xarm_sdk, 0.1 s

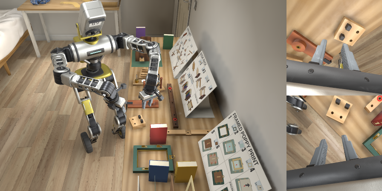R 555 -34 193, -13 33 -93, 87 49 6, 34. L 548 139 143, -14 -6 -99, 8 -100 5, 34. Base. Camera 1411 -366 1068, -67 37 -65, 49 87 0
right.set_servo_cartesian([555.0, -33.5, 193.1, 176.4, -20.6, 120.7])
right.set_gripper_position(262)
left.set_servo_cartesian([548.3, 138.8, 143.1, 177.1, 8.2, 4.5])
left.set_gripper_position(262)
base.move(0.0, 0.0, 0.0)

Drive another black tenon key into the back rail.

right.set_servo_cartesian([554.9, -33.3, 193.2, 176.4, -20.6, 120.7])
left.set_servo_cartesian([565.5, 111.5, 110.4, 178.6, 5.1, -4.2])
base.move(-0.2, 0.0, 0.0)
